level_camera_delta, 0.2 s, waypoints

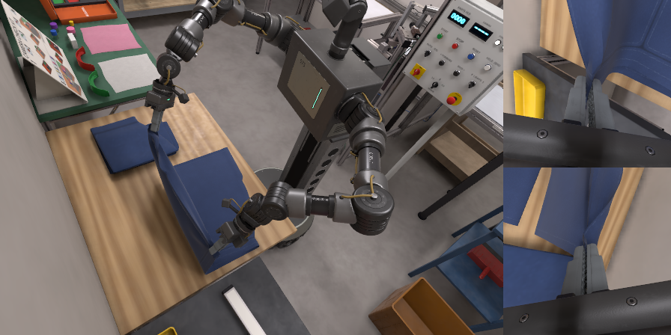R -194 757 698, -17 86 -49, -29 -52 -81, 3. L 44 894 340, -55 76 -34, 65 65 40, 6. Base. Camera 1048, 14 79 60, 98 -18 0

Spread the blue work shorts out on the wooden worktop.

R499500502500501501497 L501501499500500500501 B500500500
